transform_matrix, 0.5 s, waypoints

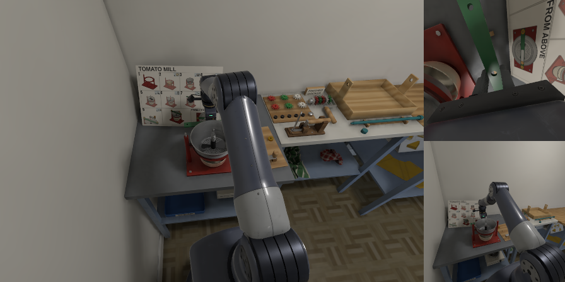R 680 4 81, 1 0 -100, 99 -11 1, 28. Base. Head -12 51. Camera 17 137 777, 61 -13 -78, -21 -98 0
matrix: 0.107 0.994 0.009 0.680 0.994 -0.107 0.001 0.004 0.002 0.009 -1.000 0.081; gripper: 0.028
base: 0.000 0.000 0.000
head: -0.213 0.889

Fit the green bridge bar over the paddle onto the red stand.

matrix: 0.107 0.994 0.007 0.642 0.994 -0.107 0.001 0.008 0.002 0.007 -1.000 0.197; gripper: 0.000
head: -0.211 0.889
